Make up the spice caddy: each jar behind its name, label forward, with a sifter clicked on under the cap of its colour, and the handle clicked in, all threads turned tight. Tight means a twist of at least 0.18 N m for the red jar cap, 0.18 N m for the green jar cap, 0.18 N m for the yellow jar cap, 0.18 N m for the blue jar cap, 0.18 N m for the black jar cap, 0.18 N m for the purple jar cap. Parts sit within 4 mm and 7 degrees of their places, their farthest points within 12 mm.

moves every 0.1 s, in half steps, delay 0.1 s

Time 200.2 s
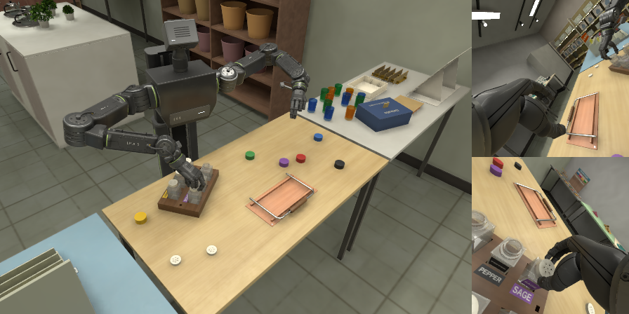C538 R459720482500600500595500467029t513518604i520560605m505560605r492534554l482533549e363660486 L559683553490586451516550585049t513492605i520430605m505430605r492466555l483468550e540657662

R498494500t502520494i499490497m500492497l501500498
R498490500t502519495i499488497m500490497r500500498l501500498
R498488500t501516496i499490498m500492498r500500498l500500498
R498490502t501513497i499492498m500493498r500500498l500500498
Rt501511498i498493499m500494499r500500498l500500498
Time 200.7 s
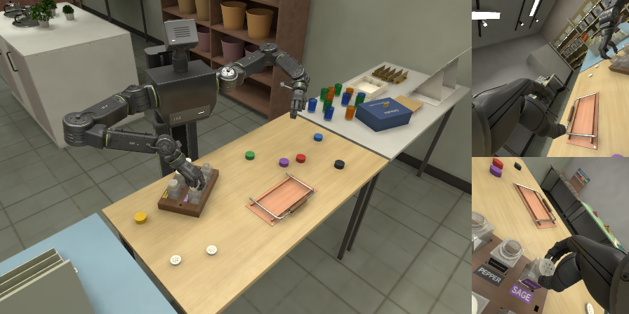C538 R459719481500600500595500467029t513518604i521560605m505560605r492533551l483533546e363660486 L559683553490586451516550585049t513492605i520430605m505430605r492466555l483468550e540657662

Rt501508498i499494499m500496499r500500498
R498496500t501507499i499495499r500501498l500501498
Rt501506499i499496499m500497499l500501499
Rt501507499i499495499
Rt501510498m500496499r499501499l500501500
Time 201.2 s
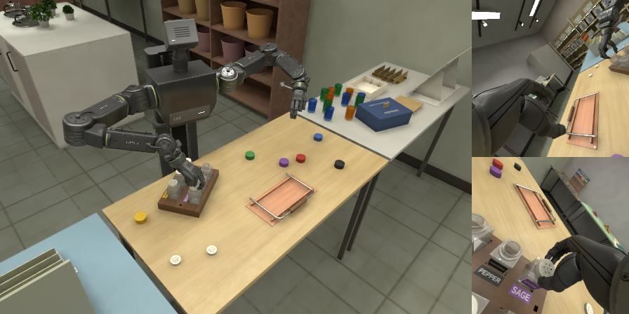C538 R459718481500600500595500467030t513517605i520560605m505560605r492534549l482533544e363659487 L559683553490586451516550585049t513492605i520430605m505430605r492466555l483468550e540657662

Rt501513498i499494499m500495499l500501499
R498502500i499493499
R498504502t501512498r500501499
R498508502t500505499i500497499m500497499
R498510502t500499500i500500499m500500499r500500501l500500501
